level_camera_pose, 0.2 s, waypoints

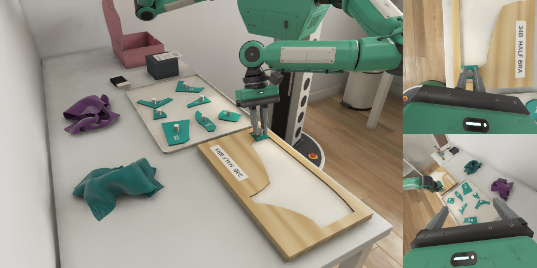R -133 119 1084, -4 64 -77, -99 7 10, 110. L 151 460 692, 10 92 -38, -97 0 -26, 14. Base. Camera 501, -2 56 83, 100 3 0
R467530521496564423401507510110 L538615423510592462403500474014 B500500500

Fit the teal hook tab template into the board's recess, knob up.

L537615425510592462404500474008
